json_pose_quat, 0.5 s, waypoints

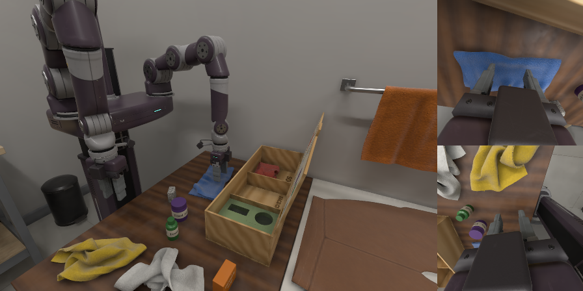R 266 -247 147, 1 0 -100, -96 -27 -1, 37. L 411 142 47, 1 0 -100, 8 -100 0, 64. Base. Camera 793 -530 532, -46 79 -41, 87 50 -1
{"right": {"position": [0.266, -0.247, 0.147], "rotation": [0.002, -0.797, 0.604, -0.003], "gripper": 0.037}, "left": {"position": [0.411, 0.142, 0.047], "rotation": [0.002, 0.999, 0.042, 0.007], "gripper": 0.064}, "base": [0.000, 0.000, 0.000]}

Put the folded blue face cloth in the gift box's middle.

{"left": {"position": [0.412, 0.144, 0.021], "rotation": [0.001, 0.998, 0.057, 0.005]}}
